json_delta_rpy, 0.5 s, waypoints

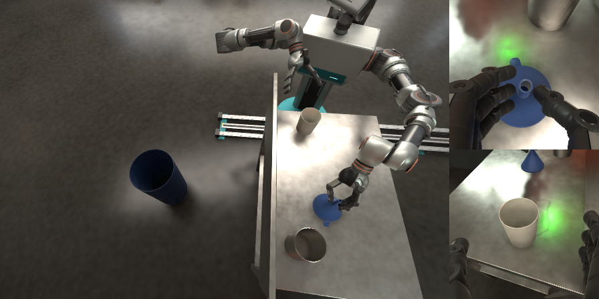R 452 -51 663, 66 56 -51, 65 -76 0, 126, tips 0 -76 145, 23 74 147, 0 74 146, -23 74 147. L 857 235 573, 63 -3 -78, -5 -100 0, 20, tips 0 20 145, 23 -18 147, 0 -18 147, -23 -18 147. Base. Camera 1185 -12 1368, -38 -26 -89, -47 88 -6

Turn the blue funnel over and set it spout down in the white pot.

{"right": {"thumb": {"thumb_x": 0.0, "thumb_y": 0.2, "thumb_z": 0.1}, "index": {"index_x": 0.0, "index_y": -0.6, "index_z": -0.3}, "middle": {"middle_x": 0.0, "middle_y": -0.1, "middle_z": 0.1}, "ring": {"ring_x": 0.0, "ring_y": -0.1, "ring_z": 0.1}}, "left": {"position": {"x": 0.0, "y": -0.1, "z": 0.2}, "grip": 0.11, "thumb": {"thumb_x": 0.0, "thumb_y": -2.2, "thumb_z": 0.0}, "index": {"index_x": 0.0, "index_y": 10.3, "index_z": 0.1}, "middle": {"middle_x": 0.0, "middle_y": 3.3, "middle_z": 0.3}, "ring": {"ring_x": 0.0, "ring_y": 10.3, "ring_z": 0.1}}, "base": {"forward": 0.2, "left": -0.5, "turn_left": 0.0}}
